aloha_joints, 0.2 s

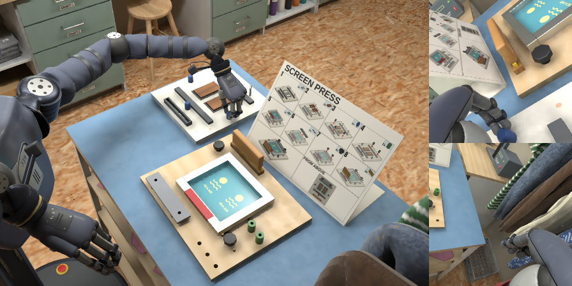R joints 122 58 -67 131 -80 105 -106, 361 -201 1199, 0 0 -100, 100 0 0, 96, tips 15 -12 123, 21 106 124, 4 106 125, -13 107 122, -28 104 102. L joints 67 74 -70 63 118 -66 -62, 541 532 904, 0 -1 -100, -74 67 0, 14, tips 15 -32 124, 24 -60 125, 6 -60 125, -10 -43 56, -22 -42 51. Torso joints 659. Base. Camera 659 -585 1933, -10 68 -72, 99 15 0
[1.177, 1.284, -1.220, 1.106, 2.053, -1.144, -1.076, 0.14, 0.015, -0.032, 0.124, 0.024, -0.060, 0.125, 0.006, -0.060, 0.125, -0.010, -0.043, 0.056, -0.022, -0.042, 0.051, 2.123, 1.020, -1.178, 2.293, -1.397, 1.837, -1.854, 1.00, 0.015, -0.012, 0.123, 0.021, 0.106, 0.124, 0.004, 0.106, 0.125, -0.013, 0.107, 0.122, -0.028, 0.104, 0.102, 0.659, 0.000, 0.000, 0.000]

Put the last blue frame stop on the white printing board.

[1.181, 1.284, -1.218, 1.107, 2.049, -1.150, -1.072, 0.19, 0.015, -0.029, 0.124, 0.024, -0.064, 0.125, 0.006, -0.064, 0.125, -0.010, -0.043, 0.056, -0.021, -0.041, 0.051, 2.123, 1.020, -1.178, 2.293, -1.397, 1.837, -1.855, 1.00, 0.015, -0.012, 0.123, 0.021, 0.106, 0.124, 0.004, 0.106, 0.125, -0.013, 0.107, 0.122, -0.028, 0.104, 0.102, 0.659, 0.000, 0.000, 0.000]
